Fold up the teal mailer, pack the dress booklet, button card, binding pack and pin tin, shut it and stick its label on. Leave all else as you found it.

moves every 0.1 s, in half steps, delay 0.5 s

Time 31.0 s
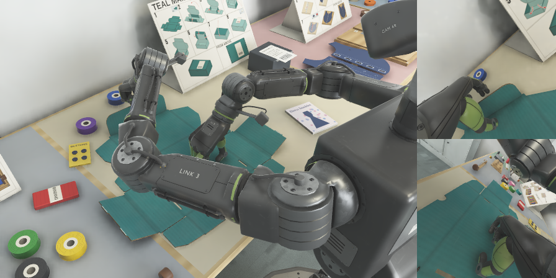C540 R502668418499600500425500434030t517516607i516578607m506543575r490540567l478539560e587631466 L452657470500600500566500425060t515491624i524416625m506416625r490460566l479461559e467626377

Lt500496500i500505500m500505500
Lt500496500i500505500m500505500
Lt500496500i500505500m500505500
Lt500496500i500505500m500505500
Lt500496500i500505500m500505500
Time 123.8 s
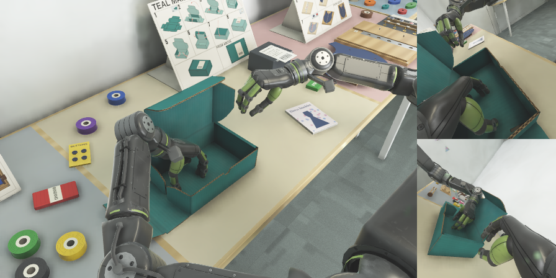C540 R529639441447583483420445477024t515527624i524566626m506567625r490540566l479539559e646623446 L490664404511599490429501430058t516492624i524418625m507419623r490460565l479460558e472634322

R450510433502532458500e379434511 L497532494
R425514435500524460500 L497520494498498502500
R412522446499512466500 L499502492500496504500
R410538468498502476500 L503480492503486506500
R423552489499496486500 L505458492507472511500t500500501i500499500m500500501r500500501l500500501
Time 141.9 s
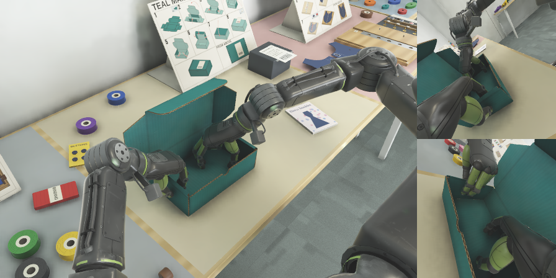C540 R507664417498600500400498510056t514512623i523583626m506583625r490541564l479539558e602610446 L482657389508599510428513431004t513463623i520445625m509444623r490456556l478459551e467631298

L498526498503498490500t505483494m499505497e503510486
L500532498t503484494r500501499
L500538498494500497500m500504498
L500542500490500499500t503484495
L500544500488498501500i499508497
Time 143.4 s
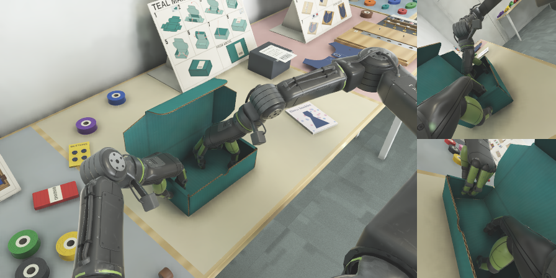C540 R507664417498600500400498510056t513513623i523584626m506584625r490541564l479539558e602610445 L481658389514597519429523433005t514464623i523445625m505444624r490455557l478459551e467633295

L498502504500500500500
hold
hold
hold
L500500504500500500500
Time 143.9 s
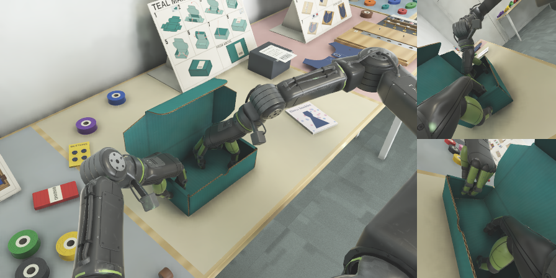C540 R507664417498600500400498510056t513513623i523584626m506584625r490541564l479539558e602610445 L481658389514597519429523433005t513464623i523445625m505444624r490455557l478459551e467633295

hold
hold
hold
hold
L500500504500500500500
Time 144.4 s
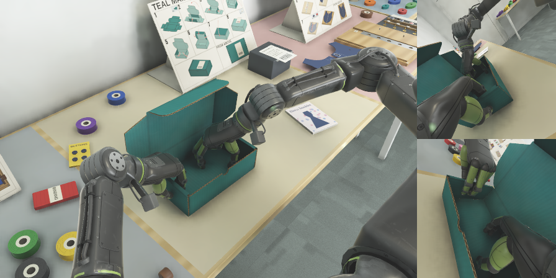C540 R507664417498600500400498510056t514512623i523583626m506583625r490541564l479539558e602610446 L481658389512597519429522433005t514463623i524444625m506443624r490456557l478459551e467633295

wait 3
Lt501493498i499506498m500503499r500500499
Lt500499500i500501500m500501500r500500499
Lt500502500i500498500m500498500r500500501
Lt500503500i500497500m500497500r500500501
hold
L500502502
hold
Li500497500r500501502l500501501
hold
Lr500501502l500501501
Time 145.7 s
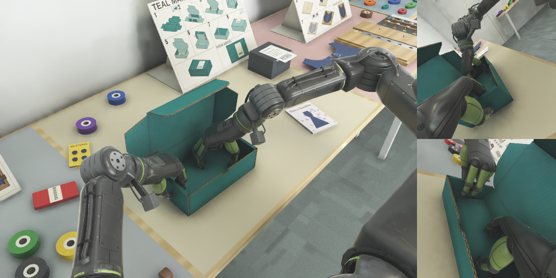C540 R507664417498600500400498510056t514512623i523583626m506583625r490541564l479539558e602610446 L481658389512597519429522433010t514466623i524441626m506440624r490456557l478459551e467633295

Lr500501502l500500501
hold
Ll501500501
L502502502
hold
L502502502
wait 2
Lr499500500
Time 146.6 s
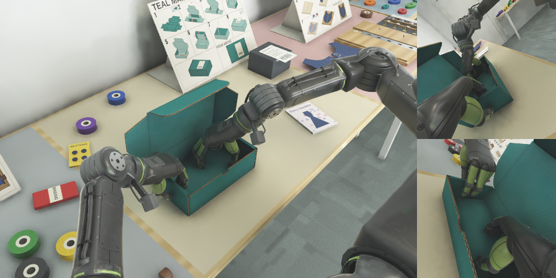C540 R507664417498600500400498510056t514512623i523583626m506583625r490541564l479539558e602610446 L481658389512597519429522433013t514466623i524437626m506439625r490458560l478460552e467633294

hold
Lr500500499
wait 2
L502514500493500505500t500502500i500498500m500498500r500500499
L504522498489500509500
L502514498485500513500m500498500
L502504498483500513500r500500501
L502498500487500509500
L500494500493500505500r500500502
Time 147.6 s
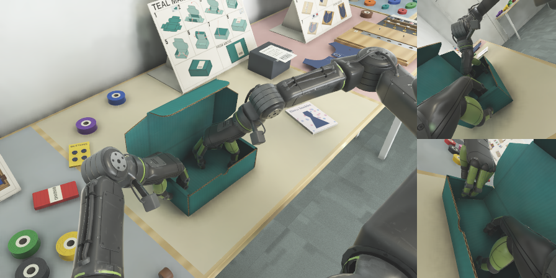C540 R507664417498600500400498510056t514512623i523583626m506583625r490541564l479539558e602610446 L481658389511598518429520433014t514467623i524437626m506439625r490458559l479460553e467633295

L500490502
L500486504t501501501m500499501r500500502l500500503
L500474502t501502501r500500502
L498458500500500498500t501502501l500501503
L482442496507498495500m501499500r500500502l500500502
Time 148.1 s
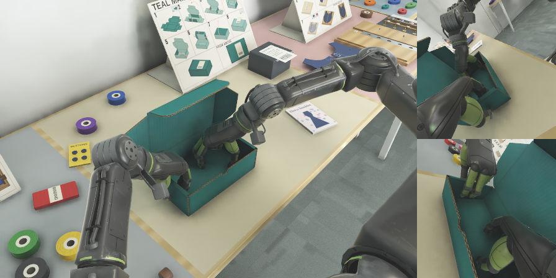C540 R507664417498600500400498510056t514512623i523583626m506583625r490541564l479539558e602610446 L481658388502600509427507432017t514468623i524435626m506437625r490457559l479460553e467630298

L461438492515492487500r500500502
L427454485526484478500l500500502
L401476481535480471500t500501500r500501501e505516448
L387490486535478469500r500501501l500500502
L391498502530476475500
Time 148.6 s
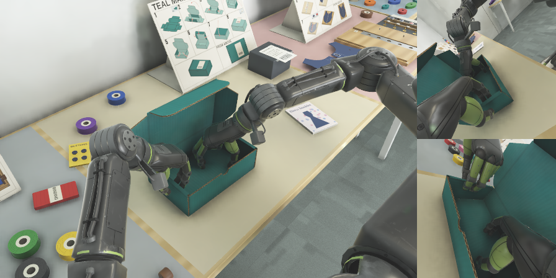C540 R507664417498600500400498510056t514512623i523583626m506583625r490541564l479539558e602610446 L481650387502600509427508432019t515470624i524435626m506436625r490457562l478460556e466627298

L413508534515480485500r500501501l501500501
L440514561500488498500r500501501
L484514569492500505500
L521512558489510507500r500501501
L540510526493518507500
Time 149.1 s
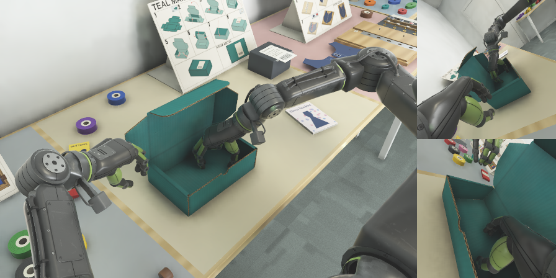C540 R507664417498600500400498510056t513512623i523583626m506583625r490541564l479539558e602610446 L458641384520590538445542428021t515471624i524435626m507435625r490458564l478460559e467629290

L543506496495522506500e500496500
L542502476498522502500
L544500474500520500500
L548498478502514496500
R510538503 L553492489507508493500i501498500
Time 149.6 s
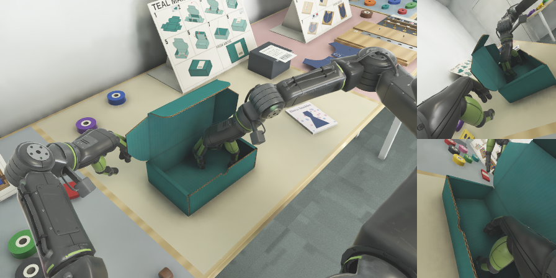C540 R507664417498600500400498510056t514512623i523582626m506583625r490541564l479539558e602610446 L453644397521591537445542428021t515471624i524435626m507435625r490460566l479460559e467630305

L554486501511494491500
L555482511513480489500i501494501
L552482521515466487500i501495501m500497501
L552482529515456489500i500499500m500494501e508504434
L544488530511454493500i500501500m500493501e505488444
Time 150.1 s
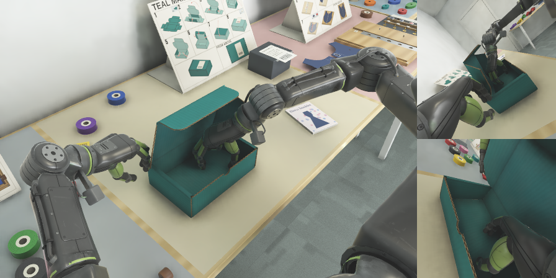C540 R507664417499600500400499509056t512510623i524581625m506582625r490541564l479539558e602610446 L464644391527590535436544437019t515471624i523439625m507435625r490460566l479460559e467632299

L528494525506460497500m500494501
L504498504502482498500m500494501
L482502478500502500500m500496501
L466502459498508500500m500497501
L462500448500508500500
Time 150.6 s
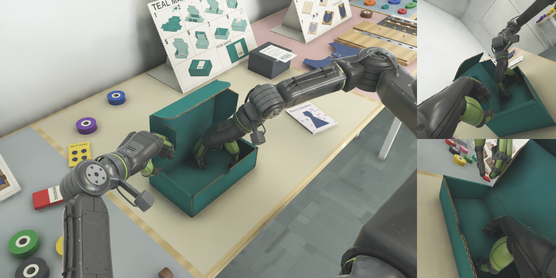C540 R507664417498600500400498509056t512511623i524581625m506582625r490541564l479539558e603610446 L477639396520582553463557427020t515471624i524434625m506438624r490460566l479460559e468634283

L464498451502502500500m500499501
L469498459504498498500m500502500
L482498476
Lm500503499
hold
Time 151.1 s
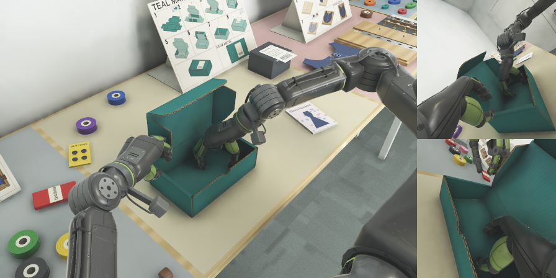C540 R507664417498600500400498509056t512511623i524581625m506582625r490541564l479539558e602610446 L473639389518581555466558426023t515471624i524435626m506432626r490460566l479460559e470633276

hold
hold
hold
L497500506
hold
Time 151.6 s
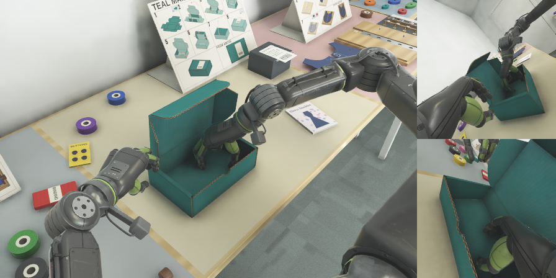C540 R507664417498600500400498509056t512511623i524581625m506582625r490541564l479539558e602610446 L469638382518580557467560427021t515471624i524435626m506435625r490460566l479460559e472632270

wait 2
R508524503500500496500t503499501i500503500m500502500r500500501l500500501 L495496484486486499500
R510506501500498496500t503490502i500512501m500511501 L489490463472472502500
R510474499t502481501i500521500m500520501r500500502 L488484451464464503500
R510440495t501478498i500522498m500522500 L493482445456460502500
R515408489l501500501 L499486446450462502500
R527398486t500494498e520446498 L504492452448466501500
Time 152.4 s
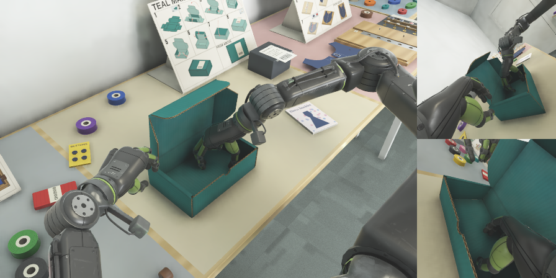C540 R507664417499600500400499509056t512511623i524582625m506582625r490541564l479539558e602610446 L468639382518581556468559426021t515471624i524435626m506435625r490460566l479460559e472630268

R549412490500502500500e540450502 L508496461452470502500
R570436498500504500500e562468507 L509498471460478500500
R586460522498504500500e583488511 L507498485476488500500
R594474549e601502511
R592484568e608516508
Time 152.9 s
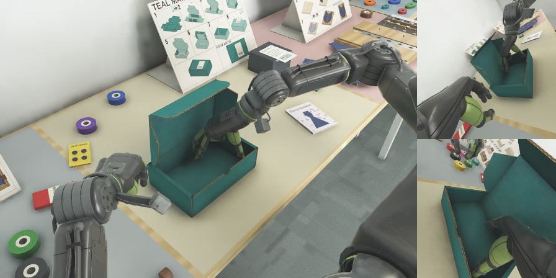C540 R510650415500600500400500508096t515489623i524602625m506606625r490541566l479539559e606601445 L465636367502597524497524403021t515471624i524435626m506435625r490460566l479460559e472620264

R587490580500496500500e602520499
R585496586500488498500
R585500586500480498500
R585502586500472500500
R587502584500466502500
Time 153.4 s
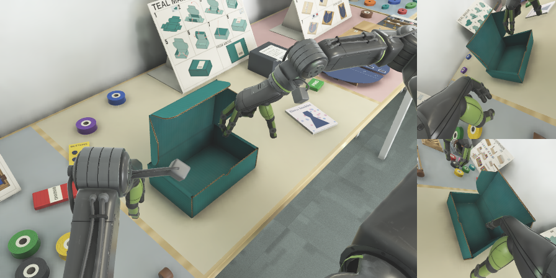C540 R531637421500600500401500511096t515488623i524602626m506606625r490541566l479539560e629599447 L466636361500600500511500401021t515471624i524435626m506435625r490460566l479460559e470618268

R587504584500462500500
R587504584500462500500
R587504582500462500500e525508490
R585502580500464500500e515500493
R574502571500468500500
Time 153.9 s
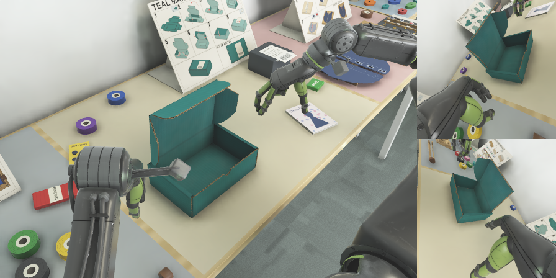C540 R554637444499600500400499494096t515488623i524602626m506606625r490541566l479539560e653607444 L466636361500600500511500401021t515471624i524435626m506435625r490460566l479460559e470618268

R559502555500474500500
R531500531502484500500
R509500509
hold
hold
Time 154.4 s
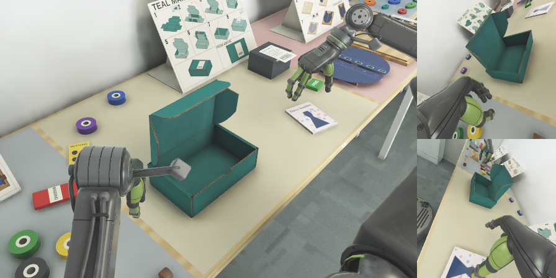C540 R577638467498600499408498461096t515488623i524602626m506606625r490541566l479539560e659610442 L466636361500600500511500401021t515471624i524435626m506435625r490460566l479460559e470619268

hold
hold
R500496498 L502498498
R502494498 L505496494
hold
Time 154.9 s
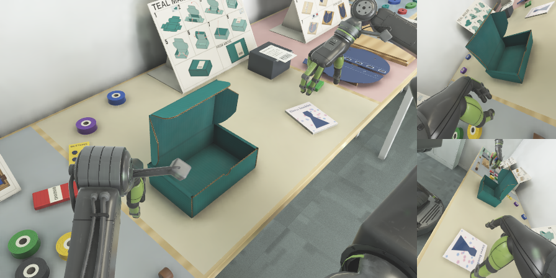C540 R583638473498600499413497452096t515488623i524602626m506606625r490541566l479539560e659610442 L466636361500600500511500401021t515471624i524435626m506435625r490460566l479460559e470619268

hold
R502498498
hold
hold
hold
Rt500499500i498509497m498507499
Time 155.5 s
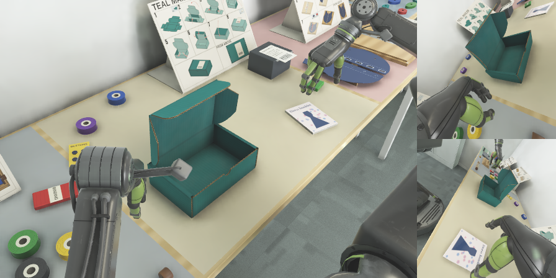C540 R584638472498600499412498452096t515488623i524602626m506606625r490541566l479539560e659610442 L467636361500600500511500401021t515471624i524435626m506435625r490460566l479460559e471618268

Rt500496499i498510496
hold
hold
hold
hold
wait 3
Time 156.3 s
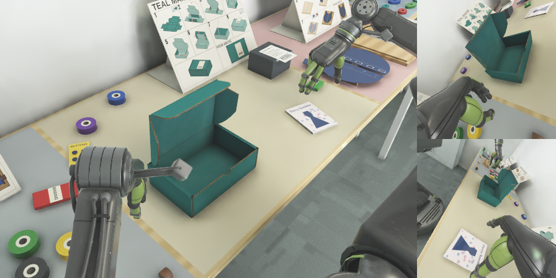C540 R584638472498600499412498452096t515484622i521608623m504613624r490541566l479539560e659610442 L467636361500600500511500401021t515471624i524435626m506435625r490460566l479460559e471618268

R498528500
R494558501
R494578501
R494584499500498500500
R496574500
R500556500
R502540498
R502528498
R500520498
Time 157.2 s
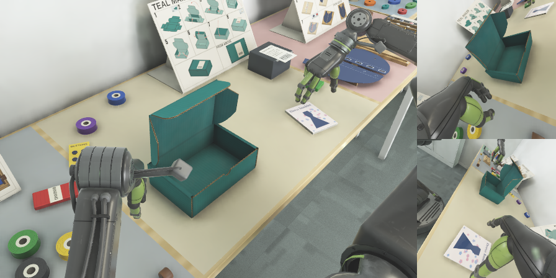C540 R582651473498600499413498452096t515484622i521608623m504613624r490541566l479539560e660615442 L467636361500600500511500401021t515471624i524435626m506435625r490460566l479460559e471618268

R500512498
R500506498
hold
Rm499500501
hold
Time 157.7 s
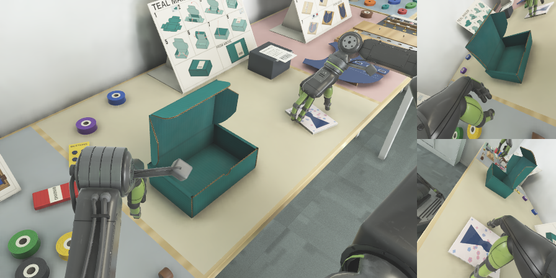C540 R582664473498600499413498451096t515484622i521608623m504613624r490541566l479539560e660618442 L467636361500600500511500401021t515471624i524435626m506435625r490460566l479460559e471618268

Rt500509503i502493502m502488501
R500498500500500498500
R500496500i502493502
R502498500t500501500i501502499m501494500
Rm500494500
Rm500494500
Rm500494500
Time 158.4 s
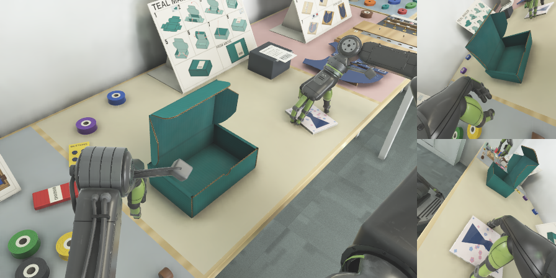C540 R582665473497600499413497451096t515486622i522604625m505610625r490541566l479539560e660618442 L467636361500600500511500401021t515471624i524435626m506435625r490460566l479460559e471618268

R502500500t500511503i500501500m500497501e502490500
R500504500t500518504i500498501m500495501r500500497l500500498e500492500
R500508498t500524504i500495501m500491501
R500512498t500523504i500492502m499489501l501500497
Rr500500497l501500497
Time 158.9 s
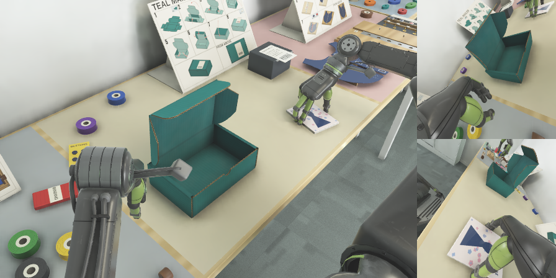C540 R582665473498600499413498451096t515487622i523601626m506600624r490541566l479539560e660618442 L467636361500600500511500401021t515471624i524435626m506435625r490460566l479460559e471618268

hold
Rr500500497l500500498
Rr500500497l500500498
hold
R500502498r500501497l500501498
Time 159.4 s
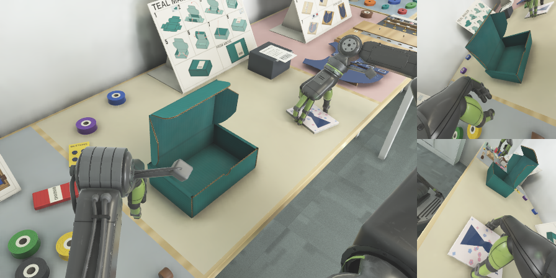C540 R582665473497600499413497451096t514490623i524601626m507600625r490540564l479539557e660617442 L467636361500600500511500401021t515471624i524435626m506435625r490460566l479460559e471618268

R500488498
R500462500
R498434500t501520503i499491502m500487501r500501498l500501498
R496416496500502500500
R493406491500506500500
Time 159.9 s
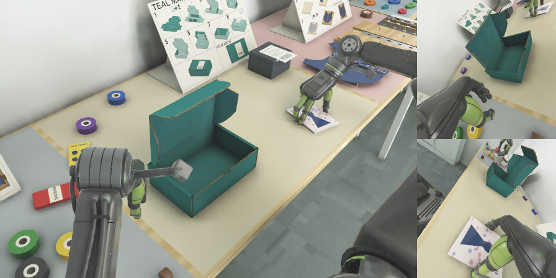C540 R582665473498600499413498451096t514490624i524601626m506601625r490540559l479540554e660617442 L467636361500600500511500401021t515471624i524435626m506435625r490460566l479460559e471619268

R480422476500520500500
R464448459500534500500t499521503i500492502m500488500r500501499l500501500
R449472443500548500500
R440488434500558500500e517490491
R436494428500562500500e504482496
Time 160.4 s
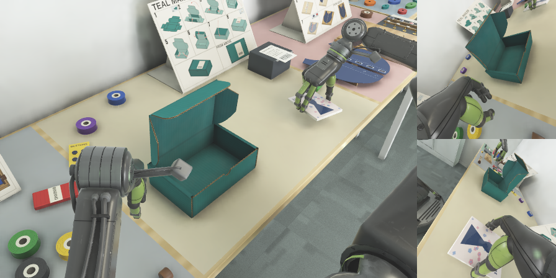C540 R581648472498600499412498453095t515490624i523601626m506600625r490542556l478541551e659613442 L467636361500600500511500401021t515471624i524435626m506435625r490460566l479460559e471618268

R434494426500562500500
R434496428500562500500
R432496428500562502500
R434496428500564502500
R434494428500562502500
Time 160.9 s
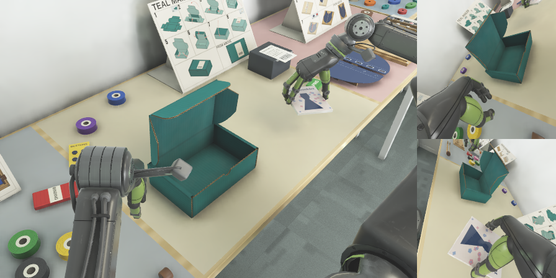C540 R567641457499600500400499497095t515491624i523601626m506601625r490543556l478542551e662610440 L467636361500600500511500401021t515471624i524435626m506435625r490460566l479460559e471618268

R432494428500554502500
R430496426500544502500e369456506
R428498423500528500500
R426498423500514500500
R425498421
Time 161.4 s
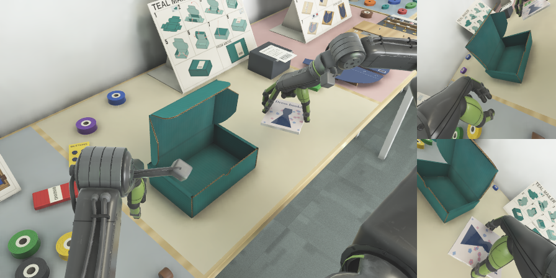C540 R551641440499600501412499547095t515491624i523601626m506601625r490543556l478542551e650605445 L467636361500600500511500401021t515471624i524435626m506435625r490460566l479460559e471618268

R425500421e386480468
R420500433e397484463
R414502450e407492460
R416508478
R419516503
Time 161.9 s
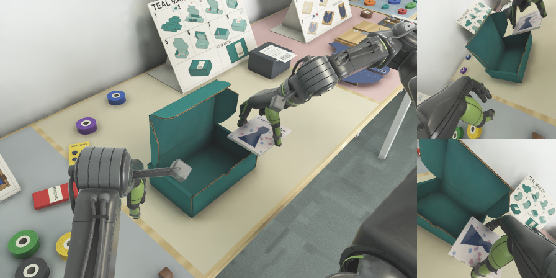C540 R529640417499600501429498570095t515491624i523601626m506601625r490543556l478542551e610594445 L466636361500600500511500401021t515471624i524435626m506435625r490460566l479460559e471618268

R440530517
R462542519
R483552515
R495560508
R502556504t499519503i500490502
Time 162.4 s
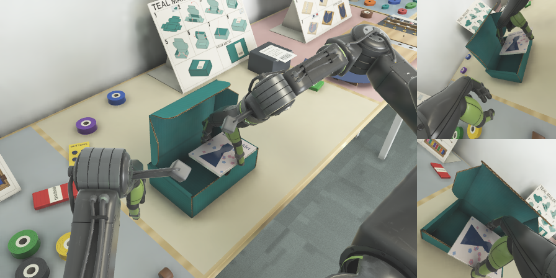C540 R505643407500600501429499570095t515491624i523601626m506601625r490543556l478542551e586594435 L466636361500600500511500401021t515471624i524435626m506435625r490460566l479460559e471618268

R504548502e496522502
R504532500
R502520500
R502514500
R502512500
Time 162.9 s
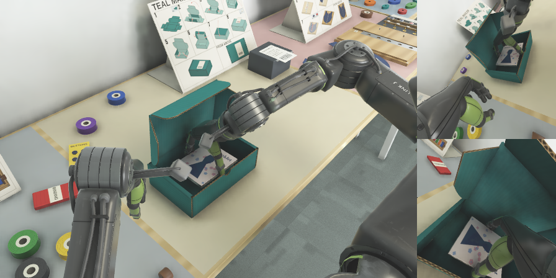C540 R499657410499600501429499570095t514491624i523601626m506601625r490543556l478542551e582603435 L466636361500600500511500401021t515471624i524435626m506435625r490460566l479460559e471618268

hold
hold
R504502500t501515503i499494502m500492501
R504500500500500500500t500505501i500498500m500497500
Rt500499500i500501500m500501500
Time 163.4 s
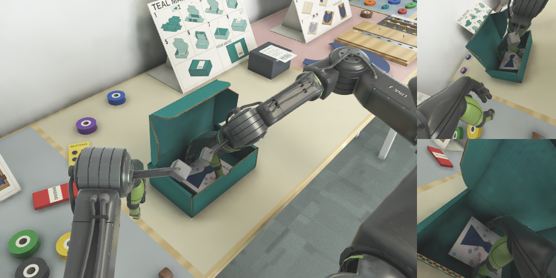C540 R499664410499600501429498570095t514490623i524600626m506600625r490543556l478542551e582606435 L466636361500600500511500401021t515471624i524435626m506435625r490460566l479460559e471618268

R502500500t500497499i500503499m500503500
Rt500496499m500505500
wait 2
Rm500502500
Ri500503499
hold
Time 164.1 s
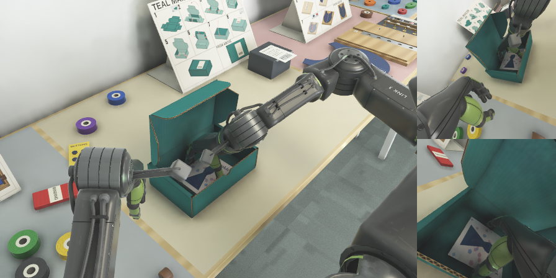C540 R499664410499600502429498570096t514487623i524602625m507602625r490543556l478542551e582606435 L466636361500600500511500401021t515471624i524435626m506435625r490460566l479460559e471618268

R502498500m500502500
R502496500
R502492500i500501499
R502476500t500501500r500499502l500499501
R504456500t501502501i500502499r500497503l500500503
R506434499i501504499r500498506l500499504
R510422495498500498500t501502501i501505498r500499504l501498506e508452495
R525420488r500500503l501499503
R546426482i500503499m500499500r500500502
